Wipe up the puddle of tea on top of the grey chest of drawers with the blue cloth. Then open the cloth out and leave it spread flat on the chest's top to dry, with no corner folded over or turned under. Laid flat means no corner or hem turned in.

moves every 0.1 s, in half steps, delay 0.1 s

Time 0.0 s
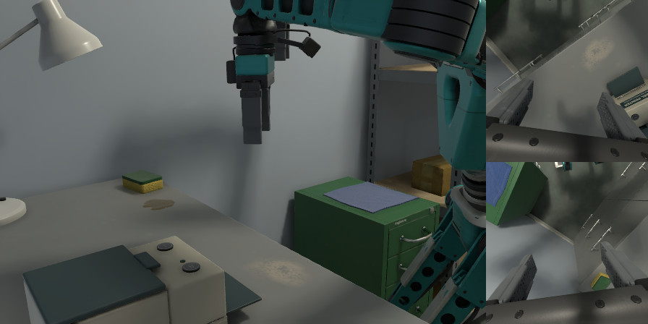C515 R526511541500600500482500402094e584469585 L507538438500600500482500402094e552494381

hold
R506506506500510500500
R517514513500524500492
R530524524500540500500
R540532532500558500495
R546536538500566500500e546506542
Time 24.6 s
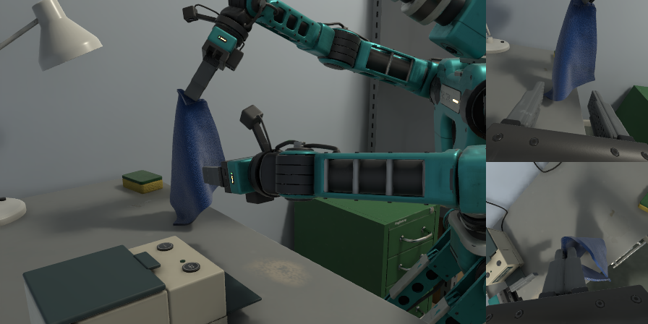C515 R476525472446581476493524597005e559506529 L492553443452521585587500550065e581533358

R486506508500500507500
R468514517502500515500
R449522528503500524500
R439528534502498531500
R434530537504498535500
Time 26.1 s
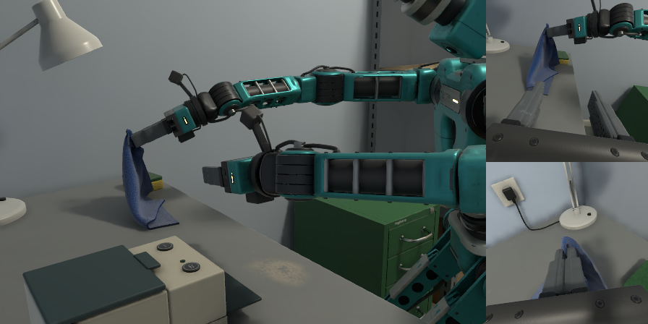C515 R441552494409536479479506598005e554529544 L492553443452521585587500550065e581533358

R494574513
R494574510
R497572511
R495570512
R496564509
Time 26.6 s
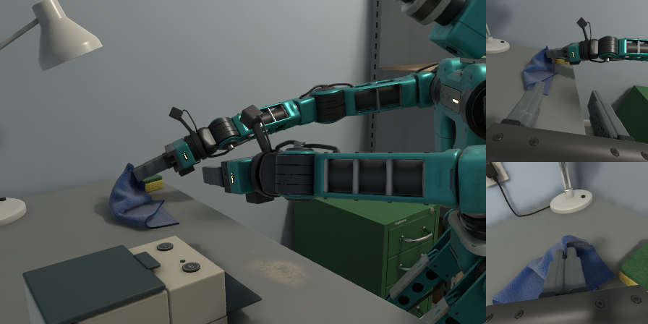C515 R439572498409536479480506598005e554541542 L492553443452521585587500550065e581533358

R500548500
R505528488
R510510471
R517504462
R527504468
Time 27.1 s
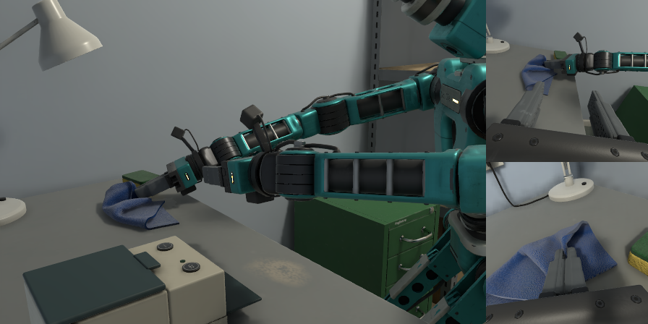C515 R440581494409536479480506598005e555547537 L492553443452521585587500550065e581533358

R538502482
R547502498499500498500e501504564
R554500501499498494500
R552500490500496481500
R550500478502494471500
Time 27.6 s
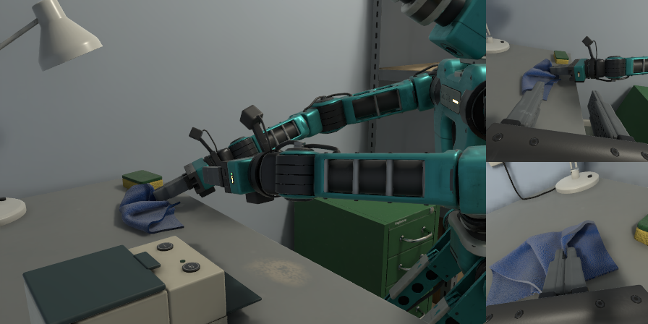C515 R452581490411539478479507598005e556549549 L492553443452521585587500549065e581533358

R547496470501494467500
R546488468498496466500
R542472468496500470500
R535456472492506475500
R529440478489512478500
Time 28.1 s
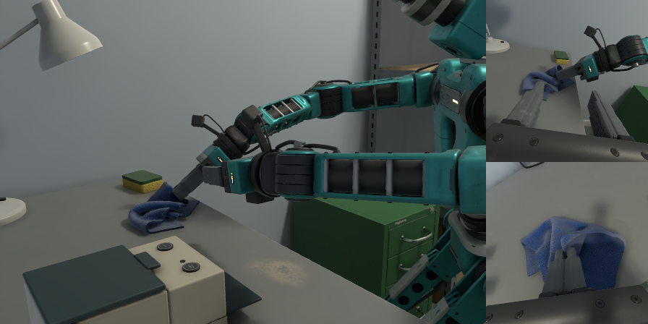C515 R465577482426563475481516597005e555539550 L492553443452521585587500550065e581533358

R524430481487514482500
R519426482488514484500e499456482
R518428483488516484500e498454478
R517430485488516484500e500456477
R514432489489512486500
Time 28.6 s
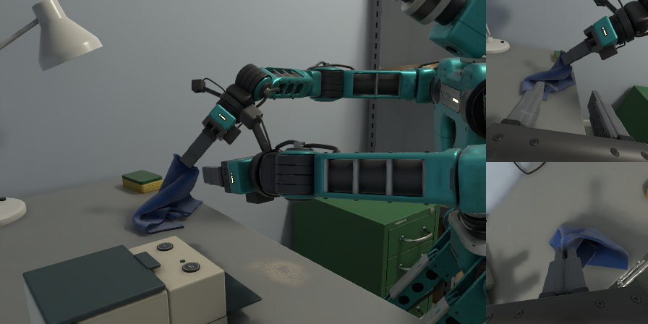C515 R471557476434572477498529596005e554528546 L492553443452521585587500550065e581533358

R511432491492510486500
R510432489493512488500
R508434490491512489500
R508436493491512489500
R509436495493512488500
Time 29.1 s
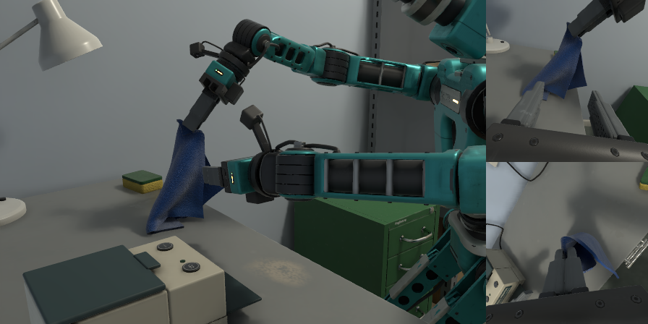C515 R474538474441577477512537592005e555517539 L492553443452521585587500550065e581533358

R508438493493510488500
R506450494492508491500
R505466497494506494500
R502482499498504497500
hold
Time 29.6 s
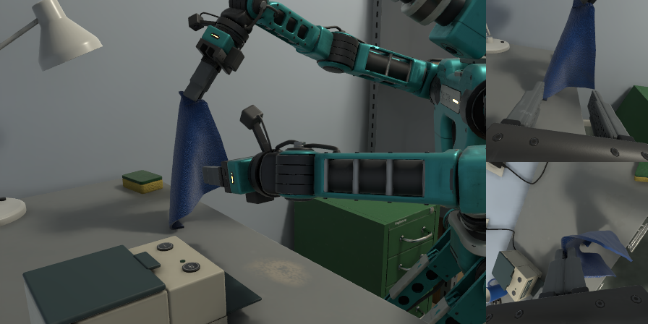C515 R476525472446581476522541588005e558508530 L492553443452521585587500550065e581533358

hold
hold
hold
hold
R500500500
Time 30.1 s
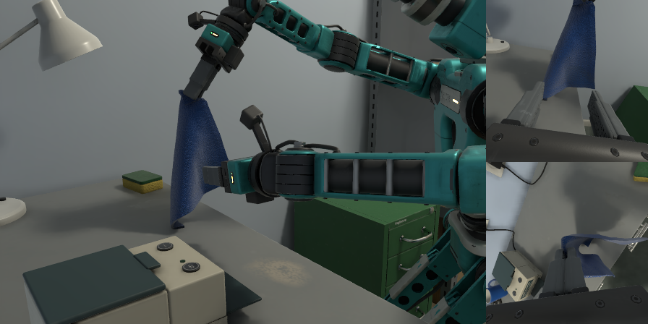C515 R476525472446581477523541589005e558507528 L492553443452521585587500550065e581533358

hold
hold
hold
hold
hold
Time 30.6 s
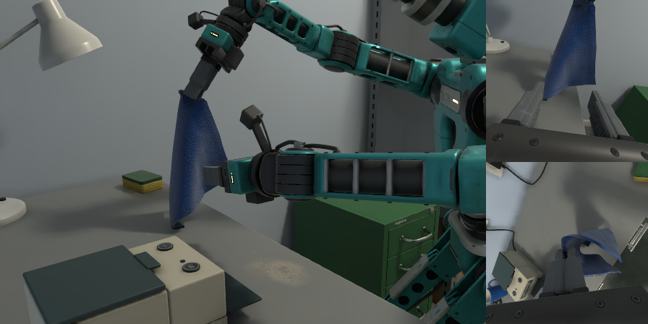C515 R476525472446581477523541589005e558507528 L492553443452521585587500550065e581533358

hold
hold
hold
hold
hold
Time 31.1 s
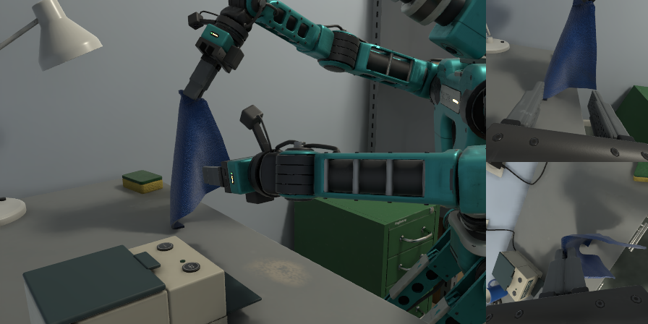C515 R476525472446581477523541589005e558507528 L492553443452521585587500550065e581533358

hold
hold
hold
hold
hold
